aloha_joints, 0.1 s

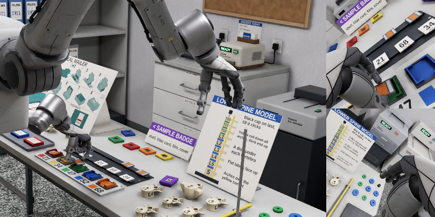R joints 4 139 -22 138 71 -19 68, 487 -427 401, 0 0 -100, 100 0 0, 104, tips 9 -10 133, 25 112 135, 7 113 135, -11 113 131. L joints 14 45 -58 129 3 -83 73, 454 191 40, -7 0 -100, -100 -4 7, 14, tips 16 -30 123, 18 -72 124, 7 -49 67, -11 -46 60. Torso joints 812. Base. Camera -470 -1332 782, 62 73 -29, 77 -64 5
[0.240, 0.790, -1.014, 2.244, 0.045, -1.446, 1.274, 0.13, 0.016, -0.030, 0.123, 0.018, -0.072, 0.124, 0.007, -0.049, 0.067, -0.011, -0.046, 0.060, 0.077, 2.423, -0.392, 2.403, 1.239, -0.337, 1.186, 1.00, 0.009, -0.010, 0.133, 0.025, 0.112, 0.135, 0.007, 0.113, 0.135, -0.011, 0.113, 0.131, 0.812, 0.000, 0.000, 0.000]

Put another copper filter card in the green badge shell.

[0.208, 0.799, -1.002, 2.226, 0.023, -1.368, 1.287, 0.00, 0.016, -0.039, 0.120, 0.019, -0.062, 0.120, 0.007, -0.048, 0.068, -0.011, -0.046, 0.060, 0.077, 2.423, -0.392, 2.404, 1.238, -0.337, 1.186, 1.00, 0.009, -0.010, 0.133, 0.025, 0.112, 0.135, 0.007, 0.113, 0.135, -0.011, 0.113, 0.131, 0.812, 0.000, 0.000, 0.000]
